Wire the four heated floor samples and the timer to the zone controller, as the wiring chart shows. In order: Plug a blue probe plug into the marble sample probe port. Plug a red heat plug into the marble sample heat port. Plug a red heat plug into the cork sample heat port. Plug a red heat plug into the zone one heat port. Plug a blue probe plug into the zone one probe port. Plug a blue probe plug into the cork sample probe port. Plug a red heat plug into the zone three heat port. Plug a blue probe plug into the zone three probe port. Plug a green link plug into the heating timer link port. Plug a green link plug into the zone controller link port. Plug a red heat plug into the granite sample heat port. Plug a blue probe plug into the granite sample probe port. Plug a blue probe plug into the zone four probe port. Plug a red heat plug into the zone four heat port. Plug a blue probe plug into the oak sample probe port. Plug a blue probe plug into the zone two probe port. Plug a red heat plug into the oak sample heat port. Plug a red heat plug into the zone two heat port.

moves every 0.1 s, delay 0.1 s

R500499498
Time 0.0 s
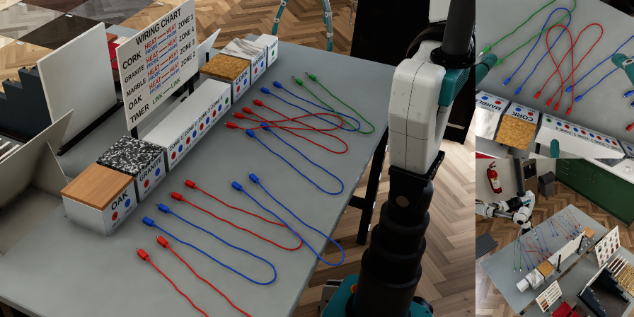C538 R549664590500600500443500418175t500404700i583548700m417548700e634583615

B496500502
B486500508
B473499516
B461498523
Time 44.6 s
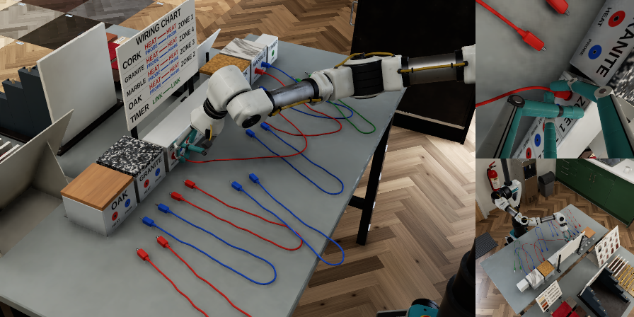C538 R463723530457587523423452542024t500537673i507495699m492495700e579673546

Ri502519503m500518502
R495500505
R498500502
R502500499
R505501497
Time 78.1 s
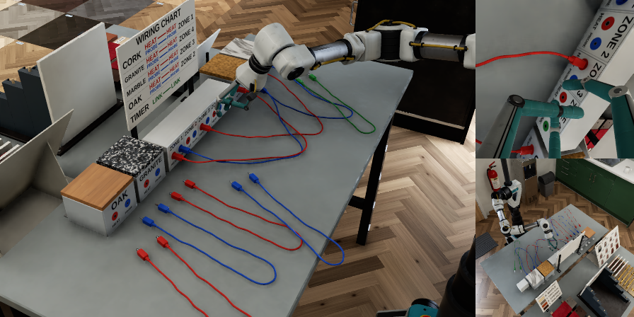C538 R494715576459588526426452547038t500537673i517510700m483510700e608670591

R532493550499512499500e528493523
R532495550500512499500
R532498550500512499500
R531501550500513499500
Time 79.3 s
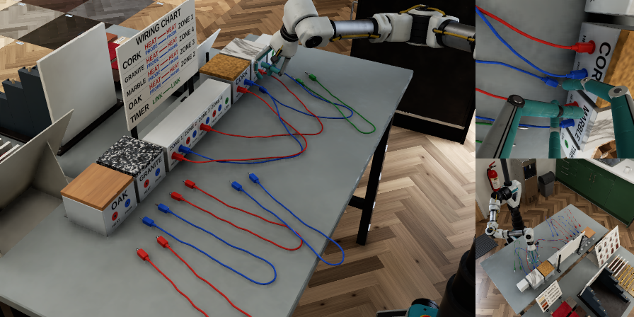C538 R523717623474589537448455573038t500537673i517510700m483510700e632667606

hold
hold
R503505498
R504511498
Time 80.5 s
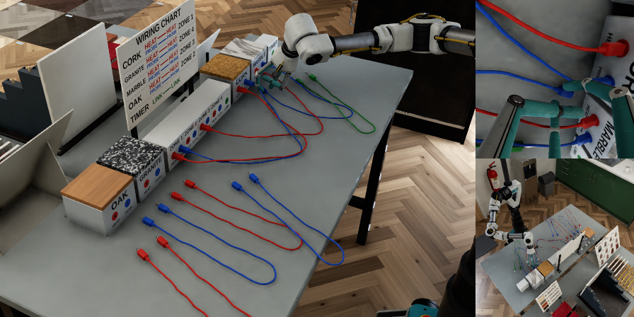C538 R524731625474589537449454573038t500537673i516511700m483510700e635674605

hold
hold
hold
hold
hold
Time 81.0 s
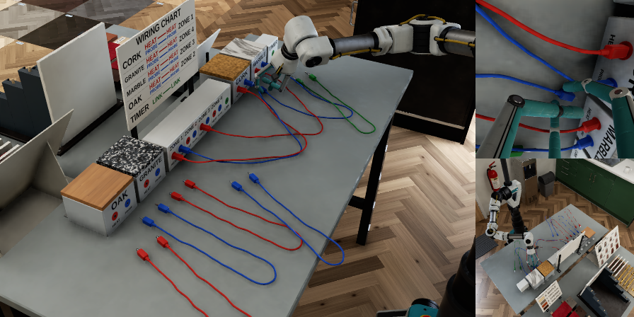C538 R524732625473589537450454573038t500537673i515512699m483510700e635674605

Ri491492500m511494500
hold
Ri492493500m510494500
hold
Ri494495500m506496499
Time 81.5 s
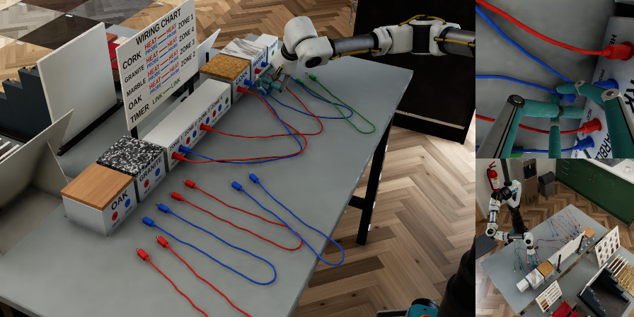C538 R524732625474589537449454573025t500537673i508505700m491505700e635674605

Ri492494499m508495497
Ri490492498m511494496
Ri489492496m513494495
Ri488492494m515494494
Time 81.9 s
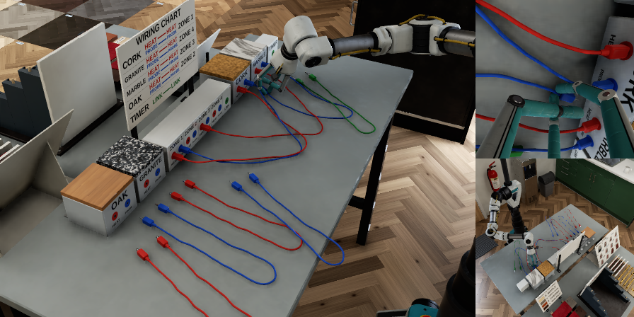C538 R524732625473589538450454573023t500537673i507503701m492503700e634674605

Ri489494494m515496493
Ri490496495m516499494
Ri489498495m517501494
Ri487499494m517503494
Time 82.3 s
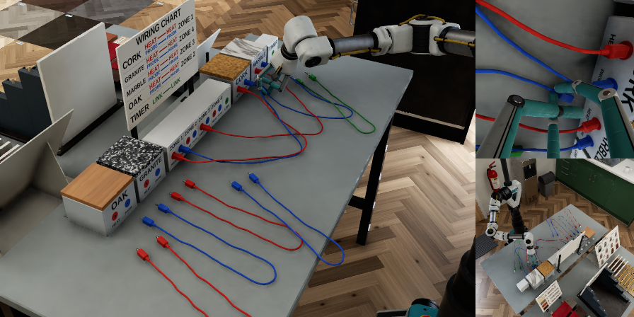C538 R524732625474589538450454573022t500537673i508502700m494501699e635674605

R501499498
R501491498
R502481496e500490503
R500468489500498500500
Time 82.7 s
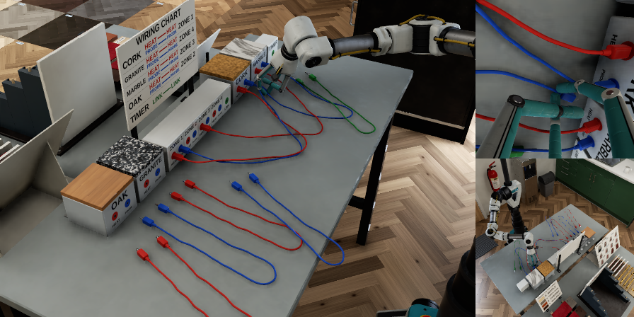C538 R524732625474589537449455573022t500537673i509504699m495504699e635673606

R496461480500495500500
R489464466500491500500
R482472455500489499500
R477482448500487499500
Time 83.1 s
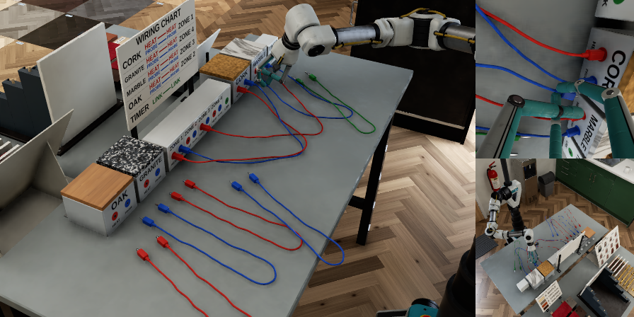C538 R522720617471589535444454569023t500537673i509504699m496504699e631669605

R474489445500487499500e475500488
R473494444500487500500e474501487
R473496444500488500500e473501485
R473499444500488500500e472503483
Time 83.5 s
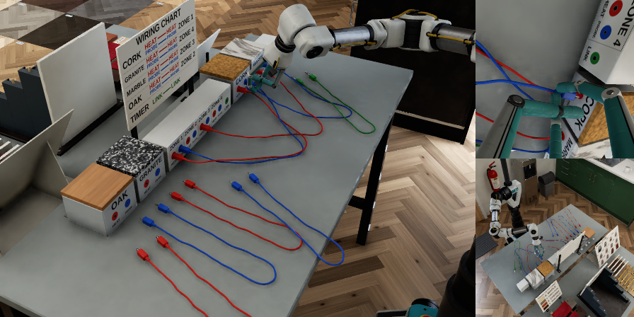C538 R514716600467589531435455561023t500537673i509504699m496504699e624669602

R472500444500488500500e472504481
R472503445500487501500e473505480
R473506448500488501500e475505480
R476512454500489501500
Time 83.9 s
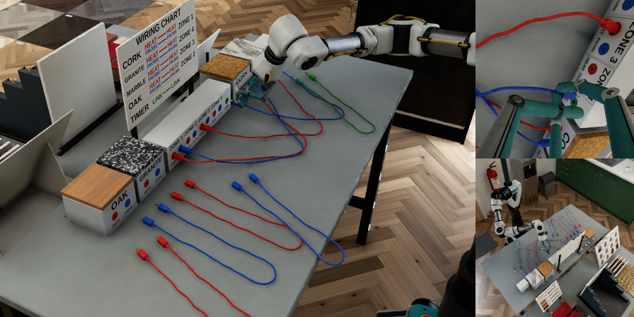C538 R502717579463589525426455549023t500537673i510504699m496505699e611670593

R479517463500491500500
R481517477500493500500
R483512490
R489505497
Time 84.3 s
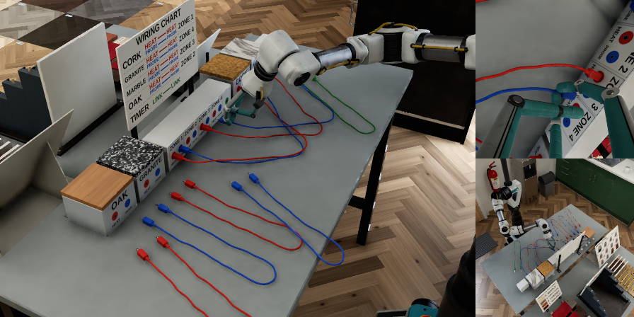C538 R494723567460589521421455541023t500537673i510504699m496505699e605673588

hold
hold
hold
hold
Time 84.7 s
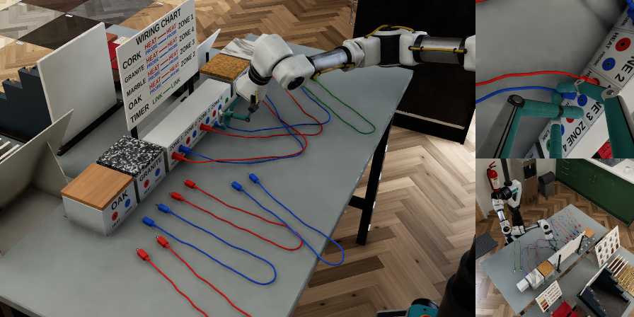C538 R492724567460589521421455541023t500537673i510504699m496505699e604673587

hold
R498499502500501501500
R495499504500503501500
R492499505
R490498504
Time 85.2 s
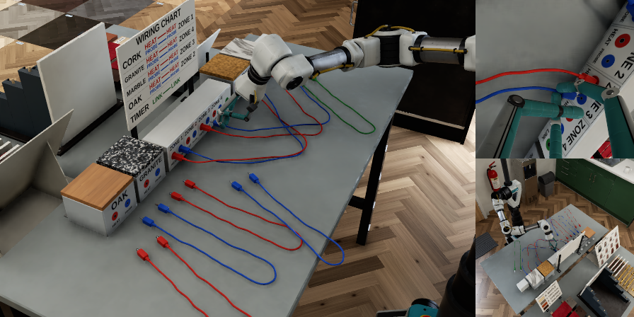C538 R491724568460589522422454542023t500537673i510504699m496505699e604673587

R489496503
R489495502
R489495504
R488496505
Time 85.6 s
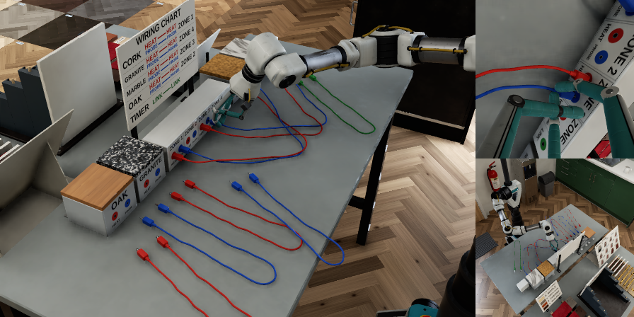C538 R487723569460589522422454543021t500537673i510501698m496501698e602672585

R488497506i493505502m498505504
R488497506501500501500i488510502m499510504
R490498505i487510502m501517505
Ri492513503m499518505
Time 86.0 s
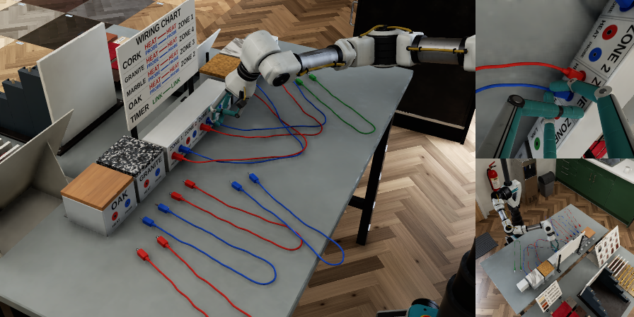C538 R484723570460589522422455543024t500537673i505495699m491495700e599671582

Ri496515502m500518503
Ri500518501
hold
hold
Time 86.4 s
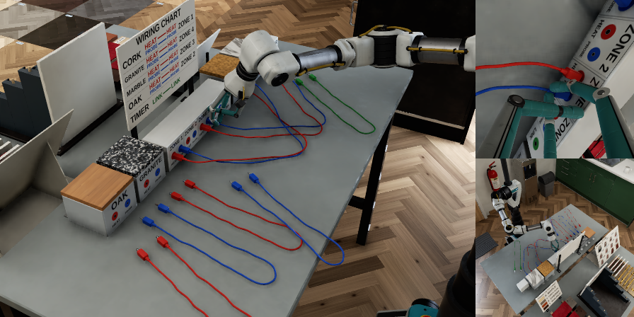C538 R484723570460589522422455543024t500537673i506495699m491496700e599671582

R499499502
R502500500
R505500498
R506500497
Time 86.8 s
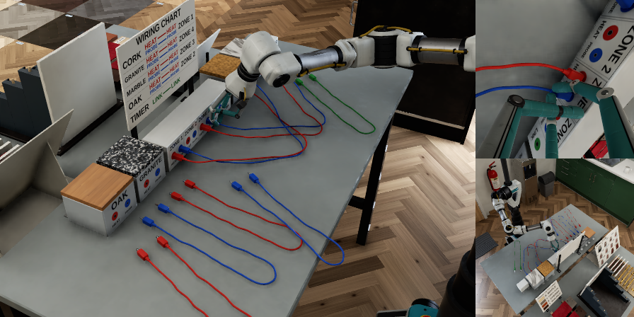C538 R485723570460589522422454543022t500537673i506500699m491500700e600672583

R504500498
Ri498500499m506500498
Ri497497498m509497496
Ri496495497m511495495
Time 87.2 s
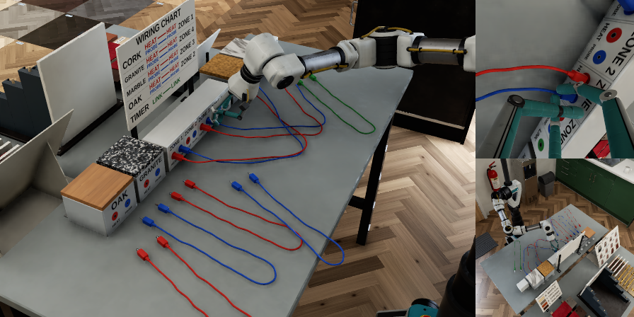C538 R486724569460589522422454543024t500537673i507505700m492505701e601673584

Ri493495496m512495494
Ri505502499m496504498
Ri508505498m493506498
Ri508506499
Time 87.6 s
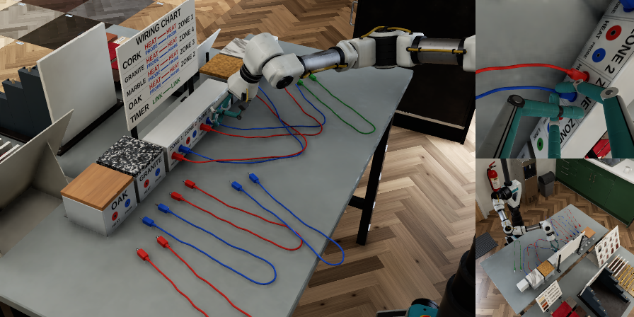C538 R486724570459589522422454543027t500537673i511504698m491505697e601673584

Ri508506501m487508501
Ri503503502m492504502
Rm496501502
Ri499501502m501498502
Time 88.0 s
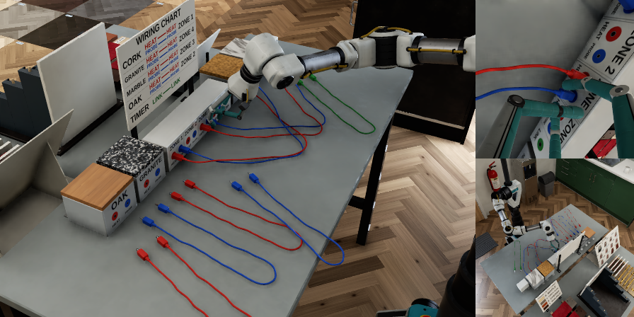C538 R486724570459589522422454543040t500537673i517509699m480512699e601673584

Ri499501501m502498501
Ri499500500m502499500
Ri500500499
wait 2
R505491498e501494504
R511485500500501500500
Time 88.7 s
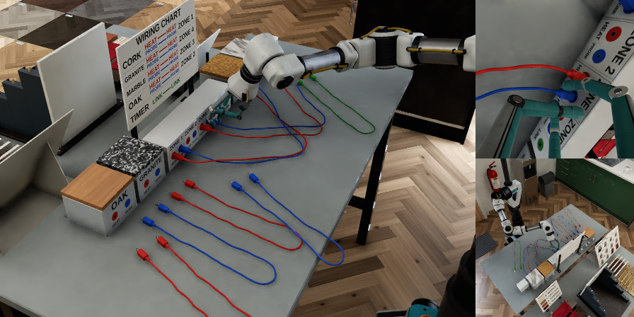C538 R486724570459589522422454543038t500537673i517510700m483510700e601672584

R522481509500504500500
R531483520500506500500
R538485531500508500500
R542487537500509499500
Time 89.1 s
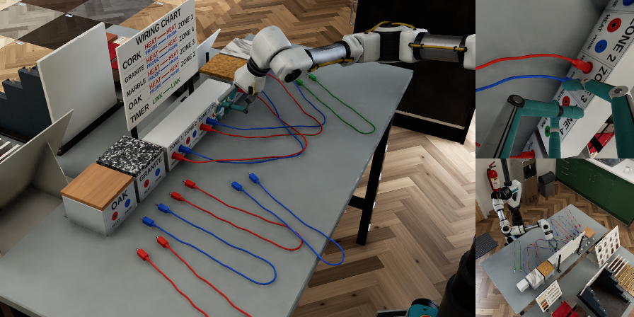C538 R492719573460588524424453546038t500537673i517510700m483510700e605671589

R544489540500509499500e536495528
R544489540500510499500e538494527
R544491541500510500500e539494525
R543492540500510500500e539495522
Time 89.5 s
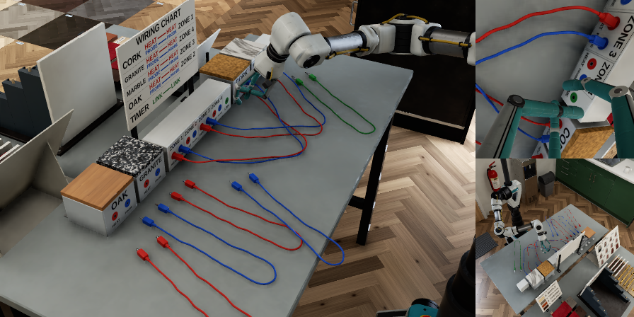C538 R509715589463589529430454555038t500537673i517510700m483510700e622669601

R544494541500510499500e540495521
R544495541500510499500e541494519
R544497541500510499500
R544497541500510500500
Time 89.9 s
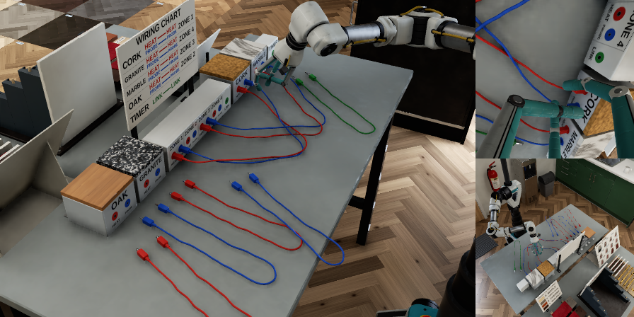C538 R525713604467589533437454563038t500537673i517510700m483510700e636667608

R544500541500510499500
R544501541500510499500
R543502541500510500500
R543503540500510500500
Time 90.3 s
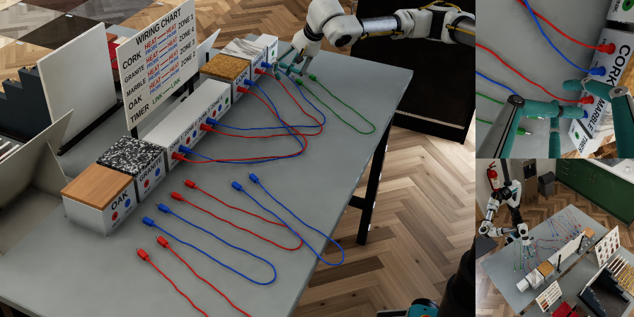C538 R539713617471589536444454569038t500537673i517510700m483510700e647666611

R544504541500510500500
R543505541500510499500e541486506
R541505538500509499500
R537504534500508500500
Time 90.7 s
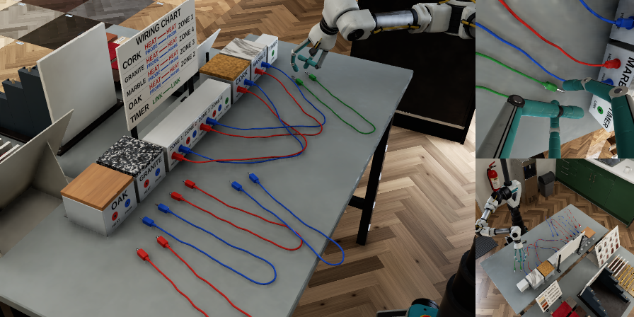C538 R556716634476589539454454576038t500537673i517510700m483510700e665661614

R529503526500506500500
R521502519500505500500
R512500510
hold
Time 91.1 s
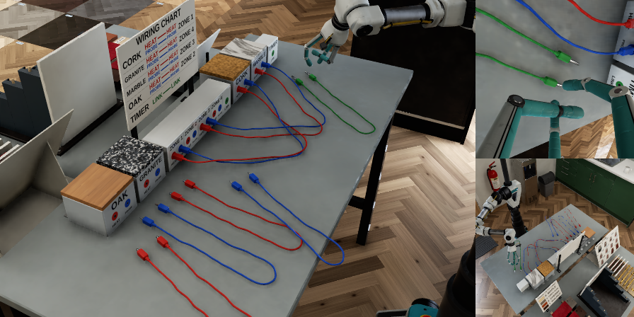C538 R565717643479589540459455579038t500537673i517510700m483510700e672659614

hold
hold
R500506499
R500513498500499500500
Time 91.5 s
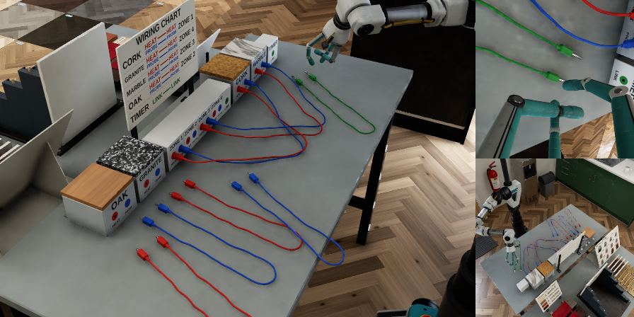C538 R567718644480589540460455580038t500537673i517510700m483510700e673658614

R501523498
R501526499
R501526499500499500500
R501522499
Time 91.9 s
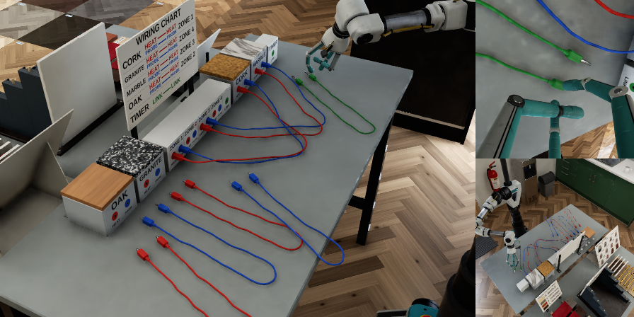C538 R567727644480589540459455579038t500537673i517510700m483510700e673660614

R501518498
R501514498
R501508498
R501503499
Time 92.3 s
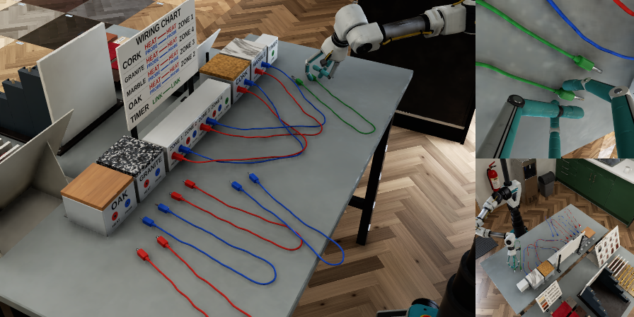C538 R567733644479589540459455579038t500537673i517510700m483510700e673662614

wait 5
R500498499
hold
hold
Ri490494500m510494500
hold
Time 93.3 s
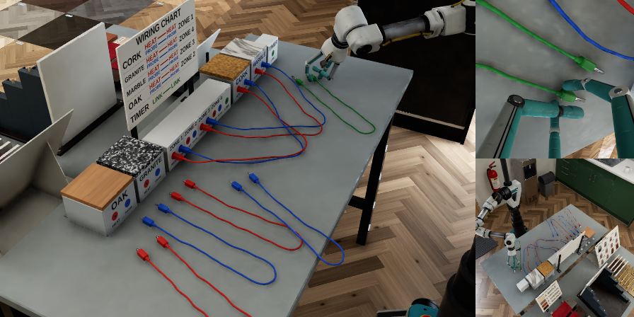C538 R567733644479589540459455579038t500537673i517510700m483510700e673662614

Ri490494500m510494500
Ri494496500m506497500
Ri492495499m508495499
Ri490494498m511494498
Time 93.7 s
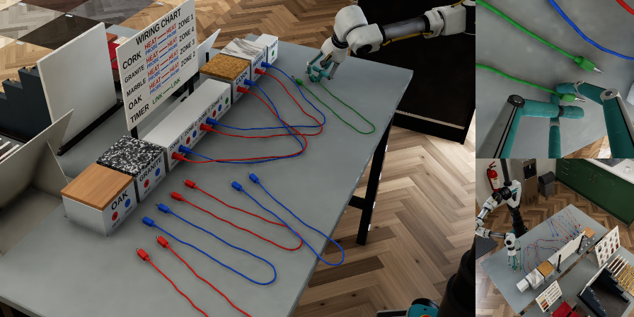C538 R567732644479589540459455579025t500537673i508505701m491505701e673662614

Ri489494496m513494496
Ri487494494m515494494
Ri488496494m515495494
Ri488498494m514497494
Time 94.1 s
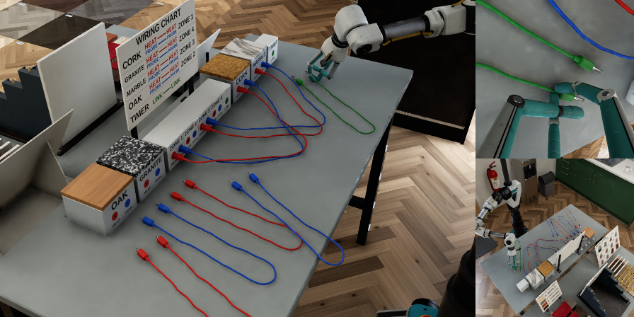C538 R567732644479589540459455579022t500537673i507502701m493503701e673662614

Ri486499494m513499494
Ri484500494m513501495
Ri482501494m513501494
R500498498
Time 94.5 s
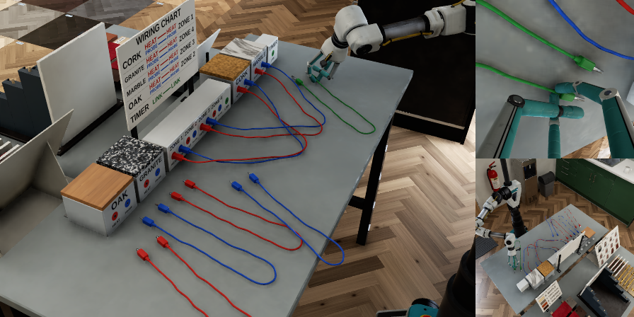C538 R567732644479589540459455579022t500537673i507503699m493503700e673662614

R500490499
R500480500501499500500
R498469504501495500500
R496465510500490500500
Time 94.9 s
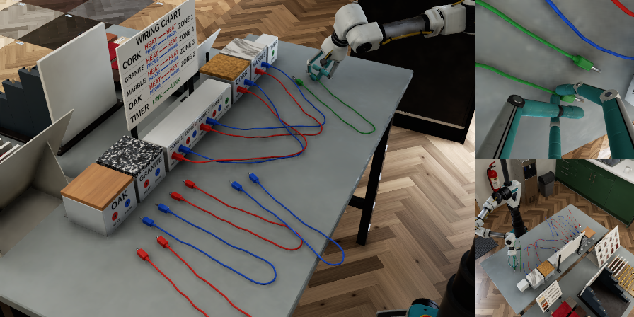C538 R566729644479589540458455579024t500537673i506505699m492505699e674661614

R491471518500485500500
R487481524500481501500
R485491528500478500500
R483495531500477501500
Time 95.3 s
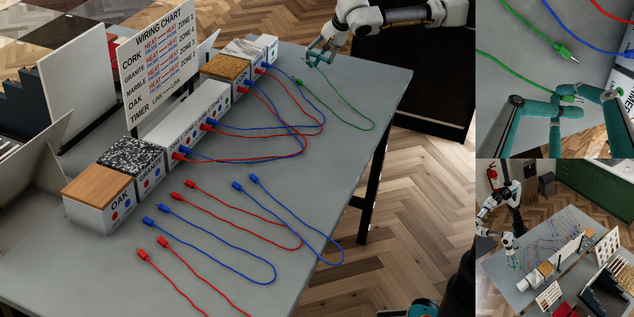C538 R563721651472589535444455570024t500537673i506505699m492505699e674658614

R482497532500477501500
R483500531501478501500
R484504529501480500500e482502500
R484507526501483500500
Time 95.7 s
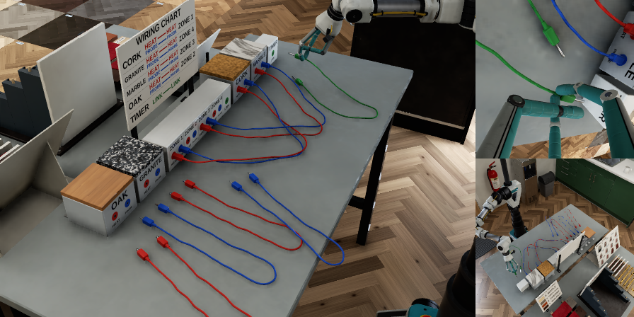C538 R556720660464589527429455554024t500537673i506505699m492505699e671659614

R484508519501488500500
R485507513501493500500
R490504506
hold
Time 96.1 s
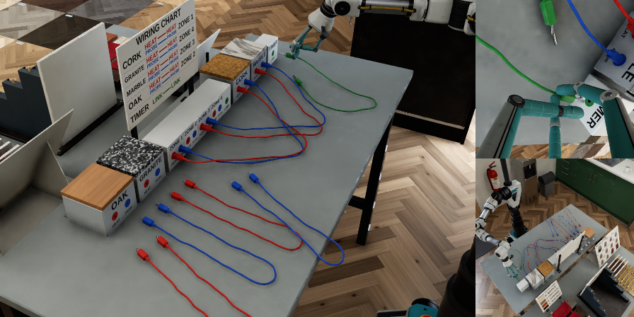C538 R550724668460589521421455541024t500537673i506505699m492505699e663661614

hold
R501498499
hold
R500499499
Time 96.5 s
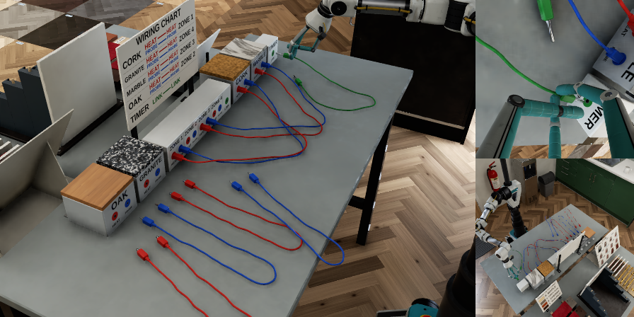C538 R549724669460589521421455541024t500537673i506505699m492505699e662661614

R497499500500499501500
R493499501
R491499502
R491498503
hold
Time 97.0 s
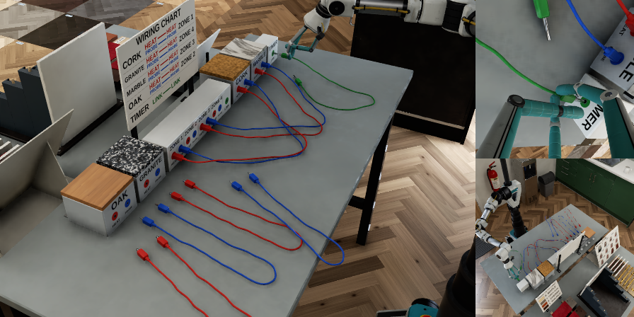C538 R547724670459589521421454540024t500537673i506505699m492505699e659662614

R498498500
hold
hold
R496498501
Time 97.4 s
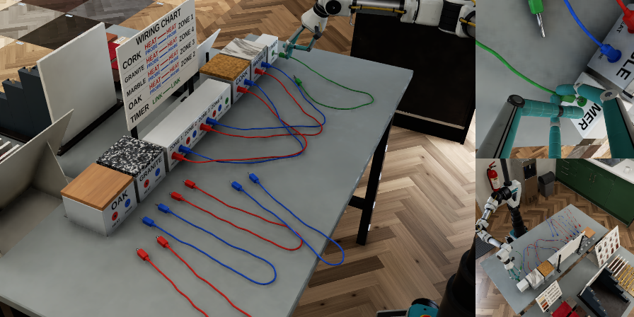C538 R546724671459589521421454540024t500537673i506505699m492505699e658662614

R492497503
R488496505
R486495505
R485495505
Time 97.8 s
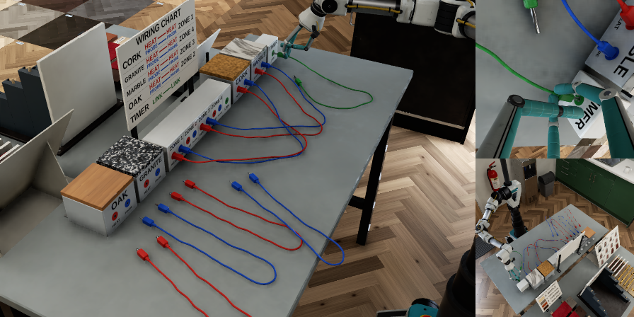C538 R542724672459589520421455540022t500537673i506502698m492502698e653662613

R484496505i500503502m505502502
R483495506i499508503m509506502
R483496506i498514504m513510502
R485497504i499517505m508513503
